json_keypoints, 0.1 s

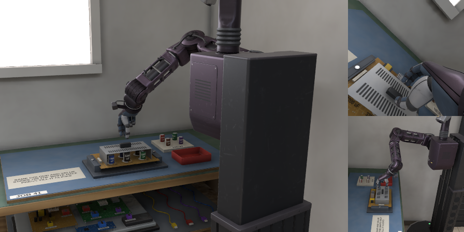R 503 76 137, 0 0 -100, 99 -17 0, 32, tips 13 17 104, 20 62 105, 5 62 106, -8 34 56, -18 32 50. Base. Camera -791 756 566, 80 -55 -24, -57 -82 1
{"arm": {"points": [503.5, 76.3, 256.6, 477.7, 80.9, 136.7, 528.9, 72.0, 136.6], "thumb": [12.8, 17.4, 104.1], "index": [20.0, 61.7, 105.2], "middle": [5.4, 62.2, 105.6], "ring": [-8.5, 33.9, 55.6], "little": [-17.5, 32.5, 50.0]}, "base": [0.0, 0.0, 0.000]}

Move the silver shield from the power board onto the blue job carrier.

{"arm": {"points": [503.2, 76.6, 253.4, 478.1, 81.0, 133.5, 527.9, 72.3, 133.3], "thumb": [12.8, 18.8, 104.1], "index": [20.0, 60.3, 105.2], "middle": [5.4, 60.2, 105.1], "ring": [-8.6, 34.0, 56.2], "little": [-17.2, 32.5, 50.1]}, "base": [-0.1, 0.0, 0.000]}
